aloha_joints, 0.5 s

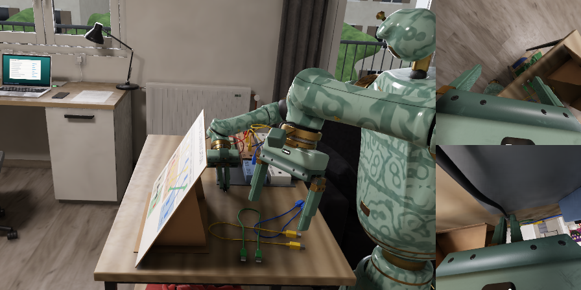R joints 70 43 -72 72 144 -79 118, 550 -173 17, -7 77 -63, -100 -10 -1, 10. L joints 138 59 -116 109 -120 108 -134, 503 344 237, 20 15 -97, 57 -82 -1, 110. Torso joints 268. Base. Camera 662 932 582, -7 -93 -36, -100 5 6
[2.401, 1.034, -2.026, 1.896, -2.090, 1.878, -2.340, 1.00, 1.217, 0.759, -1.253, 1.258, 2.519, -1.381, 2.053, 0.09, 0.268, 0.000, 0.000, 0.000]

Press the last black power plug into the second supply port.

[2.401, 1.035, -2.026, 1.896, -2.090, 1.877, -2.341, 1.00, 1.332, 0.785, -1.293, 1.338, 2.495, -1.462, 2.191, 0.00, 0.268, 0.000, 0.000, 0.000]
